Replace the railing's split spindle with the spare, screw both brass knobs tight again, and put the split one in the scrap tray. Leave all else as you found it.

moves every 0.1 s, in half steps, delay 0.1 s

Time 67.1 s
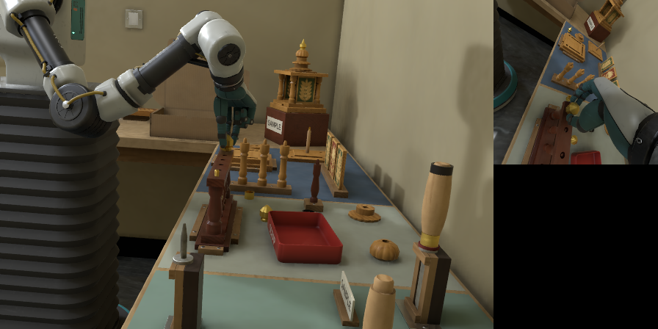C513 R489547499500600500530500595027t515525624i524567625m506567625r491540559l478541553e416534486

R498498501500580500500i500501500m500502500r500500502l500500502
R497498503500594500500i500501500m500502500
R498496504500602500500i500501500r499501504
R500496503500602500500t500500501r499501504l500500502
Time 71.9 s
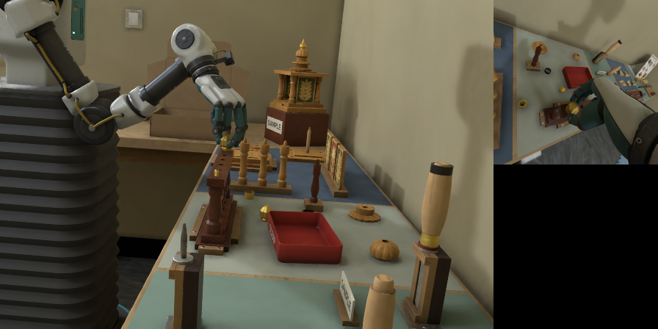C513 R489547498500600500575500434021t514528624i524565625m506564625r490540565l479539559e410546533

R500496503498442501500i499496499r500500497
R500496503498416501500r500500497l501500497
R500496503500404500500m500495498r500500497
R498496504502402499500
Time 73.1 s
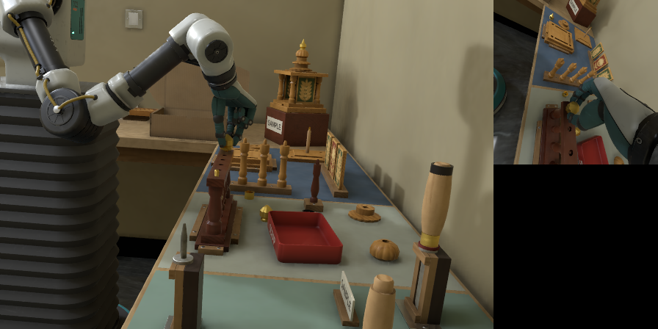C513 R489547498500600500542500591020t515529624i523565625m506564625r490542556l479541551e412537486

R498496504500474500500t500498500i500502500m500502500
R495496504500496500500t500497500i500504500m500504500
R497496503500518500500t500497500i500504500
R498496501500542500500i500502500
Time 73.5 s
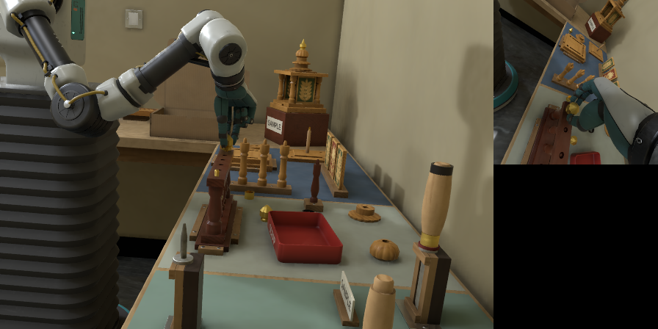C513 R489547499500600500528500596027t515526624i524568625m506567625r490542557l478541552e417534487

R498498501500562500500m500502500r500500502l500500502
R498498501500574500500m500502500l500500503
R498496501500578500500t500506500i500496500m500495500r500499508l501498507
R498496504499572498500m500495500
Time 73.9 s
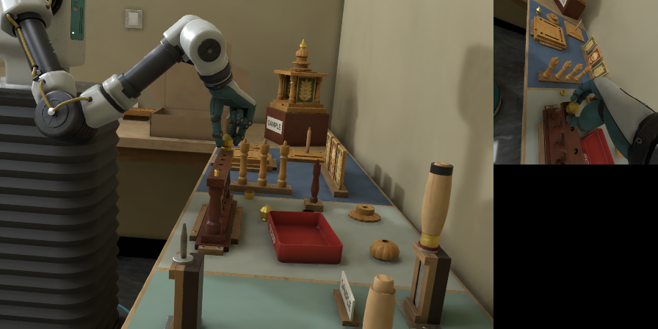C513 R489547498500600500566500575029t515525624i524569625m506569625r490542560l478540555e409538486

R498496504499556498500i500496500m500495500r500499505
R498498504500530500500t501503499i500499500m500499499
Rt502509497i499497499m500496498r500500499l500501498
Rt503516495i499495498m500493497r500500497l501500497
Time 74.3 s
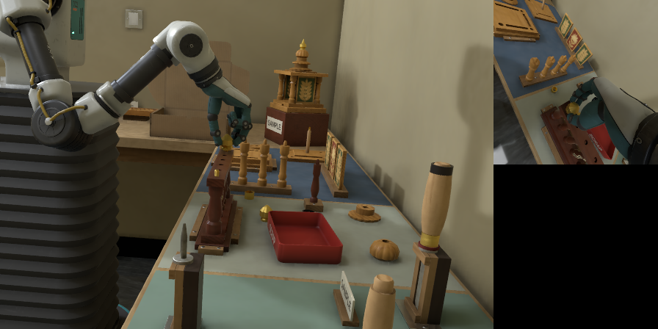C513 R489546499500600500587500550023t514528625i524566625m506565625r490540566l479539560e405543491

Rt502517495i499493498m500492497l501500497
R500496503500496500500r500500497l501500497
R500496503500476500500r500500497
R500496503499450498500r500500497l500500498
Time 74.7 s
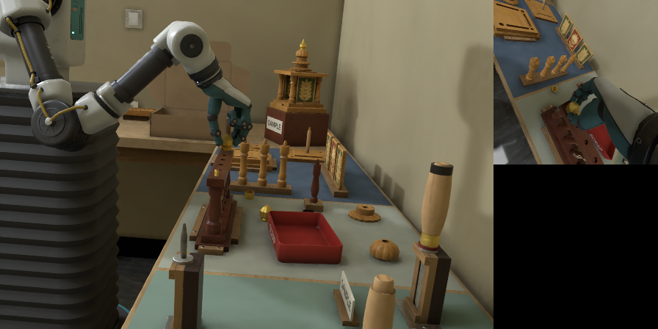C513 R489547498500600501585500552020t514530624i524565625m506565625r490540562l479539556e405543491

R500498503499428498500r500500497l500500498
R497498503500418500500
R498496504500420500500r500501497l500501498
R498496504500430500500
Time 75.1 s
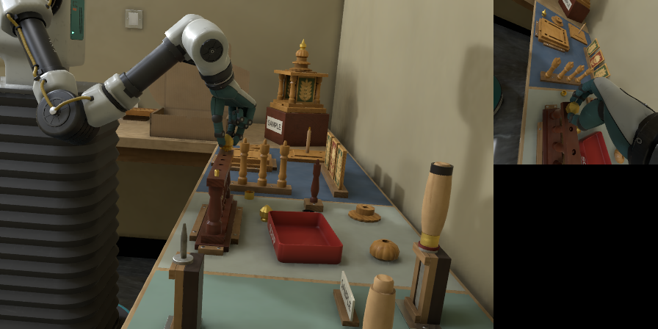C513 R489547498500600500550500587020t514530624i524565625m506565625r490540559l479539554e410538486

R498494504500454500500
R497492503r499501499l500501499
R497488503
R497486503
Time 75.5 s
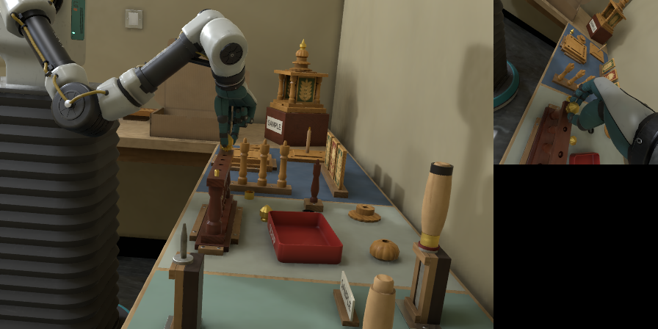C513 R489546498500600500525500597020t514530624i524565625m506565625r490541557l478541552e417533487

R498488504t503516495r500501499l500501499
R500490503
hold
hold
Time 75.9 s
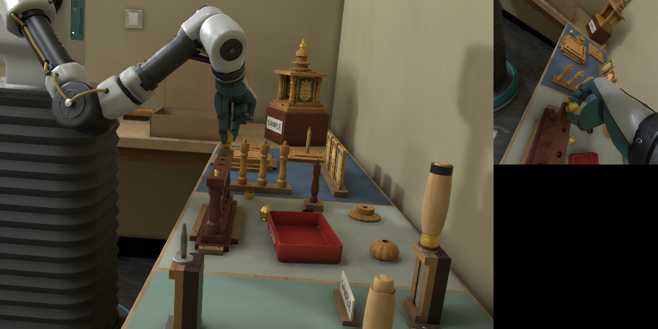C513 R489545499500600500525500597020t515530624i524565625m506565625r490542556l478542551e418533487

Rt501513496i499494498m500494498r500501500
Rt500510498i499495499m500495499
hold
Rm500495498
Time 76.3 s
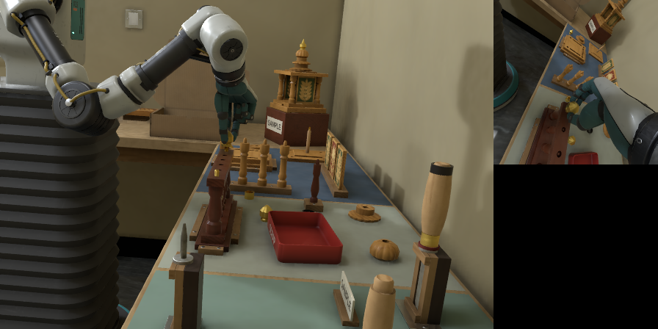C513 R489545499500600500525500597021t515530624i524565625m506565625r490543556l478542551e418533486

Rt501511497
R497488503
R497470503
R511472501500502500500
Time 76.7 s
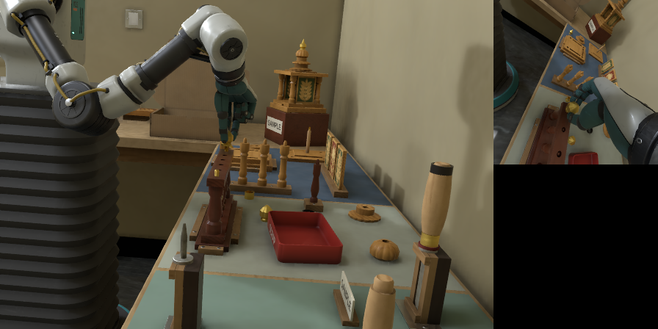C513 R489544499500600500525500597021t515530624i524565625m506565625r490543556l478542551e418533486

R540498502500508500500
R565534504500512500500t501512496i499494498m500494497
R578554504500514500500t501514496i499493498m499493497
R575568504499512498500t501516495m499492497
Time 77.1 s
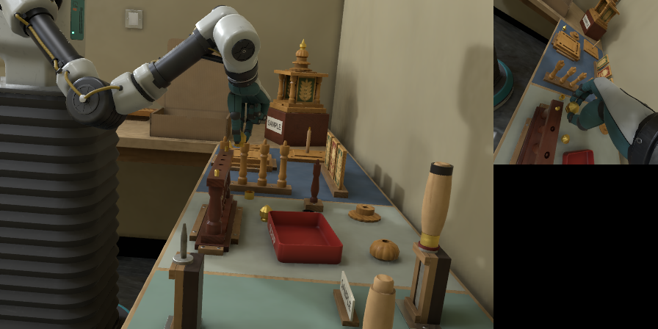C513 R498546499500600501531500595020t515530624i524565625m506565625r490543556l478542551e423530490

R567576503499512498500i499493498
R551586503499510498500
R530590502
R511590501
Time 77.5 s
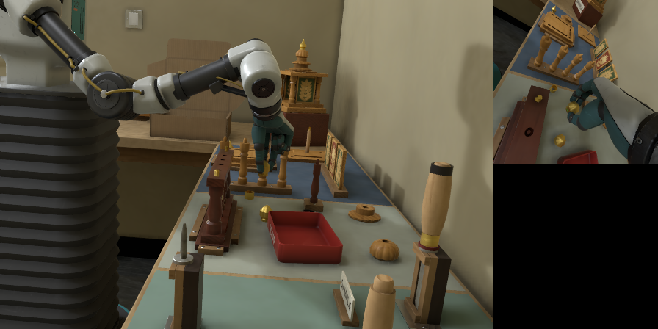C513 R511562499499600501538500593020t515530624i524565625m506565625r490543556l478542551e430527498

R501578502
R498558501
R498536501
R498518501
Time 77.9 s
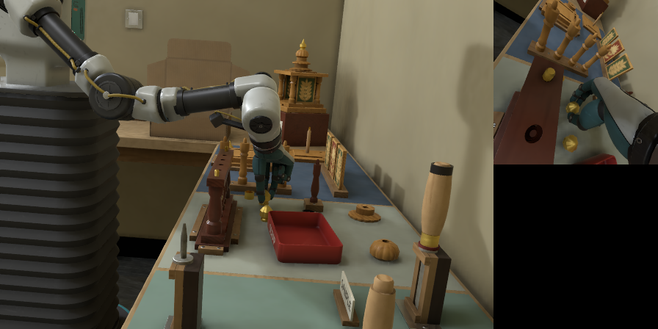C513 R512578499500600500538500593020t515530624i524565625m506565625r490543556l478542551e431527500

R500508503
R497504503t501508498i499496499m500496499
Rt500501500i500499500m500499500
Rt500498500i500502500m500502500
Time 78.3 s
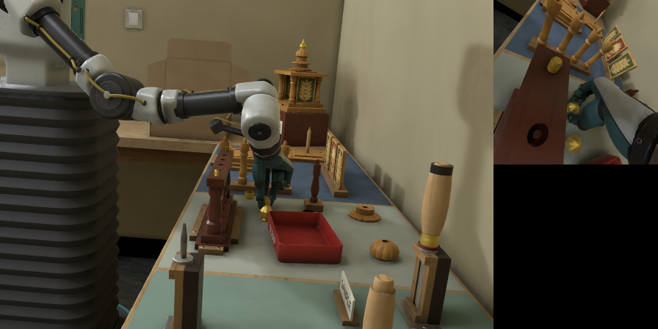C513 R512580499500600500538500593020t515530624i524565625m506565625r490543556l478542551e431527501

Rt500497500i500504500m500504500
Rt500497500i500504500m500504500
Ri500502500m500502500
Rt500498500m500501500r500500503l500499501
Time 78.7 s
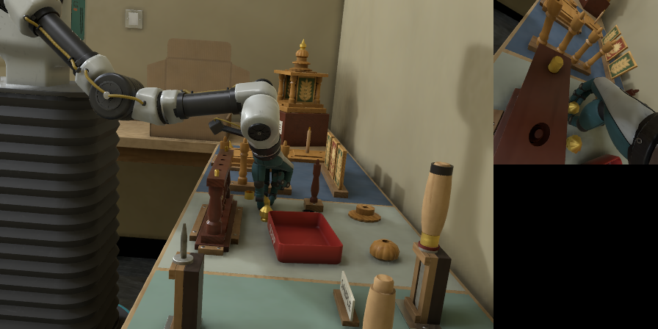C513 R512580499500600500538500593028t514526624i524569625m506569625r490543556l478542551e431527501

Rr500499504l501498505
Rm501501500r500496505l500499504
Rt501499500r500498505l501498504
Rr500501504l501499504
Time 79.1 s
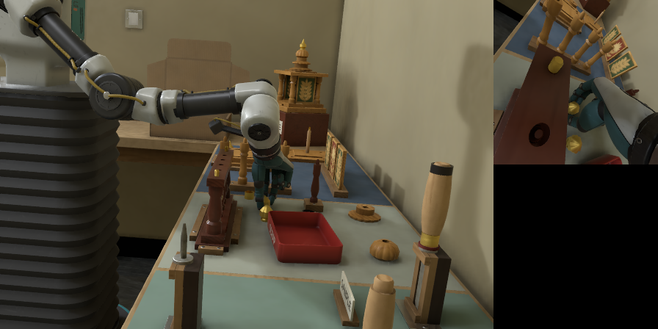C513 R512580499500600500538500593030t514525624i524569625m506569625r490541560l478540555e431527501

Rr500501503l501499504
Rr500500502l500500502
R500494503t500495500i500505500m500505500l500500501
R498478501t500493500i500507500m500506500r500499501
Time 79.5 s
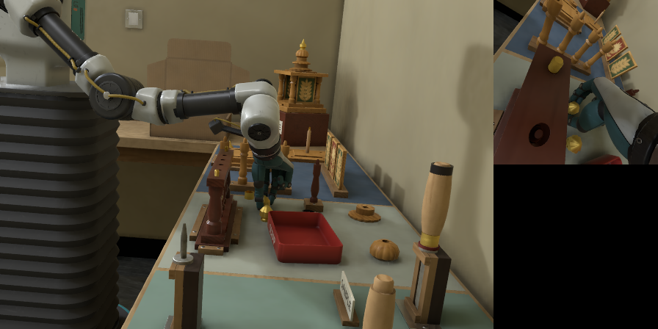C513 R512580499500600500538500593031t515524624i524570625m507570625r490541565l479539559e431527501

R497460503
R497436503
R497420503500502500500t500499500
R493402495500510500500
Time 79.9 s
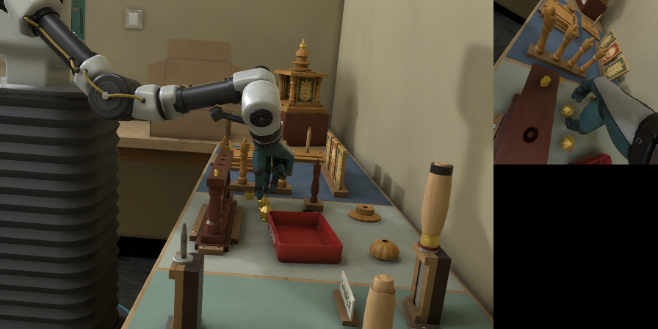C513 R512571499500600500538500593044t515518624i524576625m507576625r490540566l479539559e430528500

R486396486498520501500
R469414468498540501500
R455440454500560500500
R446462446500574500500
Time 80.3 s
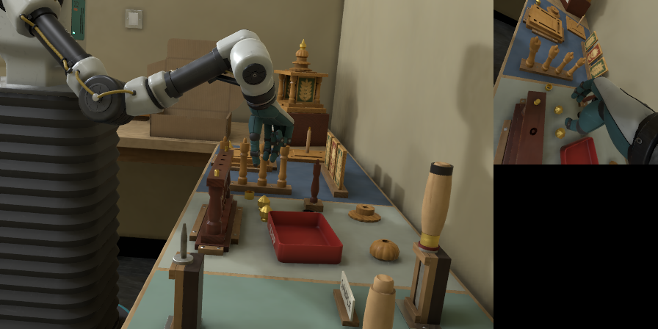C513 R508554495500600499555501583044t515517624i524576625m507576625r490540566l479539559e427529495

R446470446502576499500
R447474447503576500500
R449474446501576502500
R449474446500576500500
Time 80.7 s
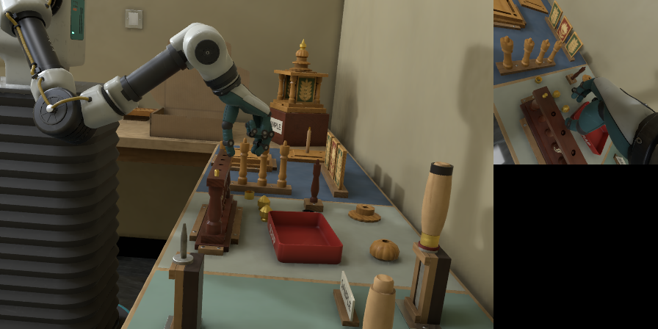C513 R497548483500600500590500544044t515517624i524576625m507576625r490540566l479539559e410537483

R450478448500574500500
R460500460500558500500
R476526476500536500500
R487540490498518501500
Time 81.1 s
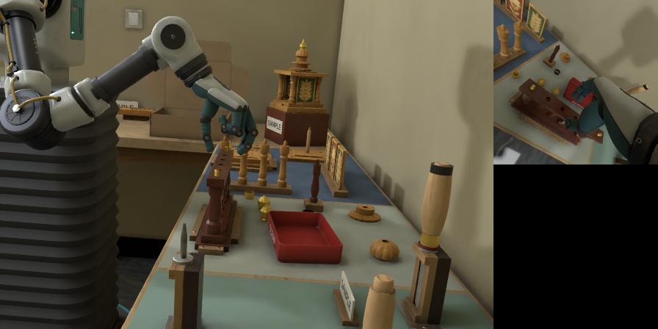C513 R489545474501600500600499503044t515517624i524576625m507576625r490540566l479539559e397538476

R496536498t500505500i500495500m500495500
R498522501t500512500i500488500m500488500
R500508503500500500500t500512500i500488500m500488500
Rt500502500i500498500m500499500
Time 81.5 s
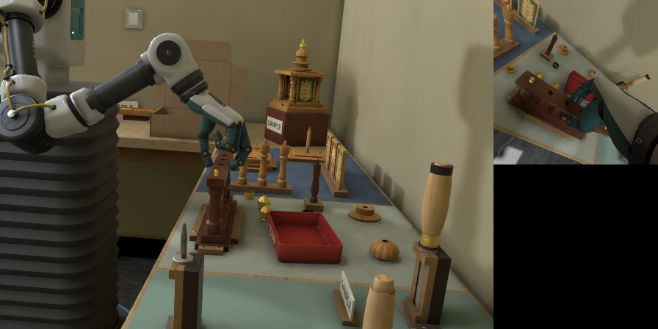C513 R488553472500600499600500495028t515525624i524568625m507568625r490540566l479539559e393541478

Rt501505498i499499499m499499498r500500499l500500499
R498498501t501514496i499496498m499495497r500500497l501500498
Rt502519494i499492497m500491496l501500497
Rr500500497
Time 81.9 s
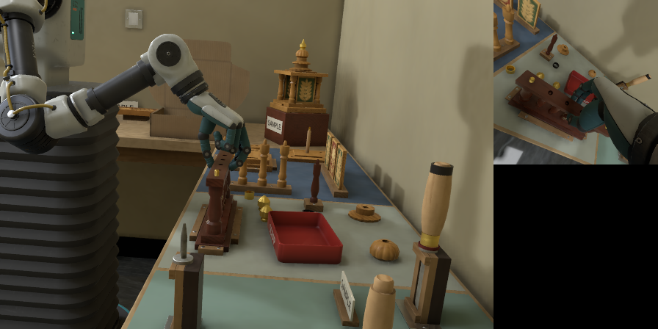C513 R488553472500600500600500495026t515527624i524568625m506568625r490540564l479539558e393541478

Rt502518495i499490498m500490497r500500497l501500497
Rt501518495r500500497
Rr500500497l500501498
Rr500500497l500500498
hold
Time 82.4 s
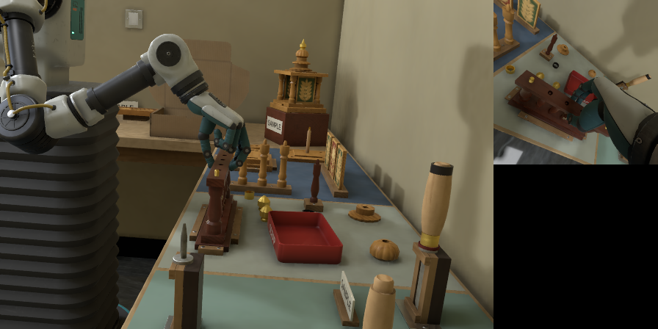C513 R488553472500600500600500495025t515527624i524567625m507567625r491540560l479539554e393541478

R498490501r500501498l500501498
R498486501
R500484503
R498486504r499501499l500501499
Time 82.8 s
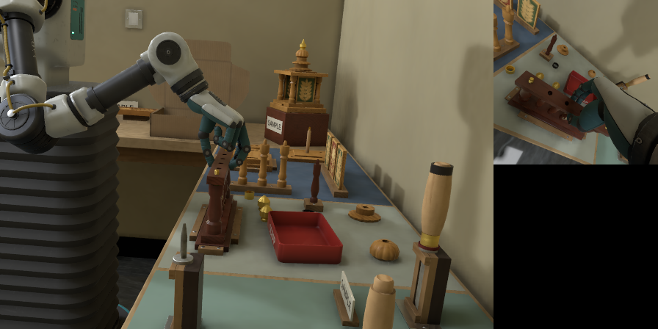C513 R488552472500600500600500495025t515527624i524567625m507567625r491541557l479540552e393541478

R498484504
R498484501
R498484501r500502499l500501500
R500486503
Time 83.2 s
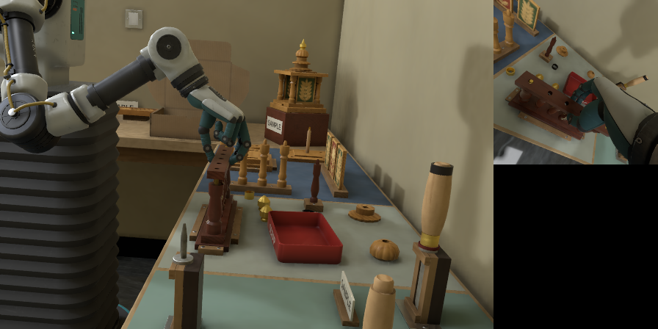C513 R488550472500600500600500495025t515527624i524567625m507567625r490541556l478541551e394540477

R500484503
R500484503
R497484503
R497486503
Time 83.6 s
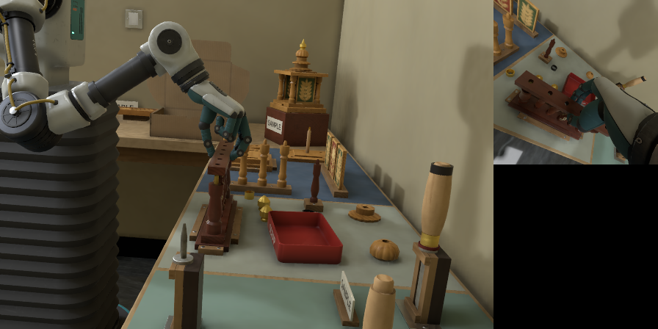C513 R488548472500600500600500495025t515527624i524567625m507567625r490543556l478542551e395539476

R497486503
R500488503
hold
hold
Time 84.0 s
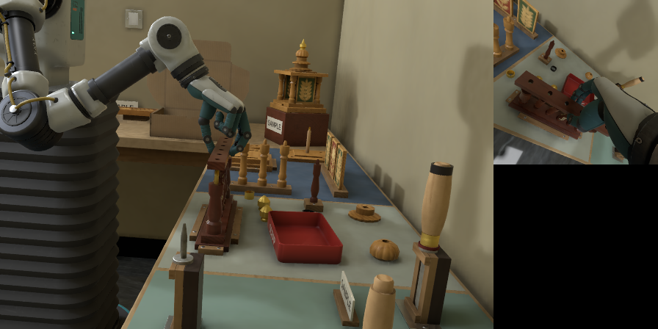C513 R488546472500600500600500495025t515527624i524567625m507567625r490543556l478542551e396539476

hold
R501478494
R503464482500502500500
R512468452500506500500
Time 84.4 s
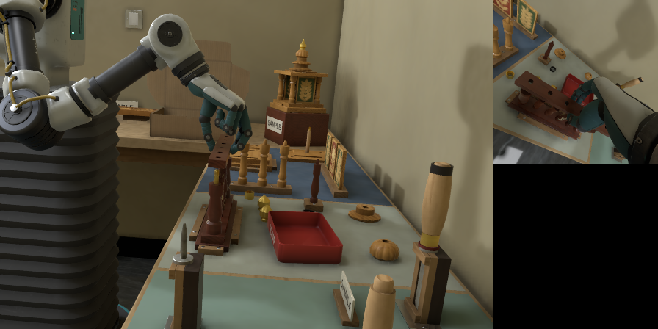C513 R488544471500600500600500495025t515527624i524567625m507567625r490543556l478542551e396538475

R520490423500508500500
R525502403500510500500
R525508398500512500500
R528510398500512500500
